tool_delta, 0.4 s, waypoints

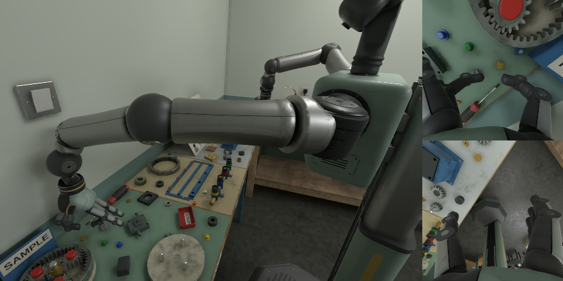R 308 378 1097, 1 100 1, 92 -1 38, 126, tips 0 -75 145, 23 74 147, 0 74 147, -23 74 147. L -371 510 444, 1 100 -1, -96 1 -27, 28, tips 0 24 129, 23 -103 129, 0 -22 131, -23 -98 133. Base. Camera 553, 1 42 91, 100 -3 0

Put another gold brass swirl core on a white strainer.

R500500500500500500500 L503516528500500500499t500500501i500500500m500499500r500495496 B500500500
